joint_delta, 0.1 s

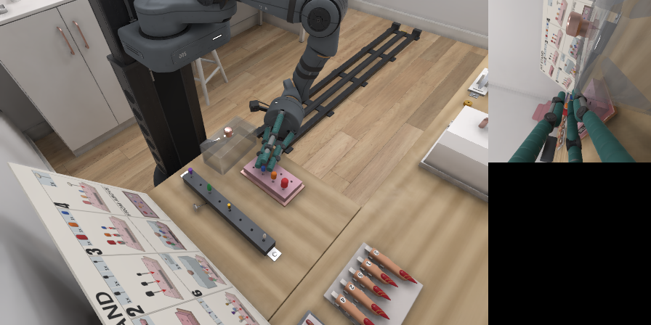R joints -41 23 88 112 -131 112 13, 528 -90 55, 40 -92 0, -79 -35 -50, 18. Torso joints 712. Base. Camera 805 -410 577, -46 42 -78, 71 70 -4

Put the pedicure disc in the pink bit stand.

R487506435568512480522500 B500500500
